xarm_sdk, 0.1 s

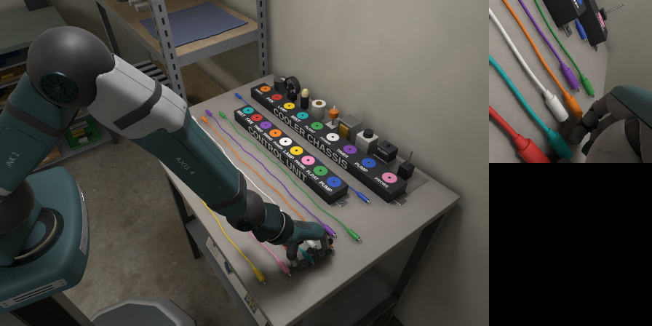R 588 -222 852, 5 -37 -93, 100 6 4, 10, tips 18 29 106, 17 65 108, 6 43 74. Base. Camera 349 -540 1537, 23 69 -69, 92 -38 -8
arm.set_servo_cartesian([588.3, -221.7, 851.8, 177.8, 22.1, 92.6])
arm.set_gripper_position(91)
arm.move_thumb(17.6, 29.0, 106.3)
arm.move_index(17.5, 65.1, 107.6)
arm.move_middle(6.2, 43.4, 74.4)
base.move(0.0, 0.0, 0.0)

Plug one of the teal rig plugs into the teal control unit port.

arm.set_servo_cartesian([586.5, -210.5, 846.7, 177.8, 22.1, 93.6])
arm.set_gripper_position(92)
arm.move_thumb(17.3, 29.2, 106.3)
arm.move_index(17.5, 65.9, 107.6)
arm.move_middle(6.2, 43.3, 75.0)
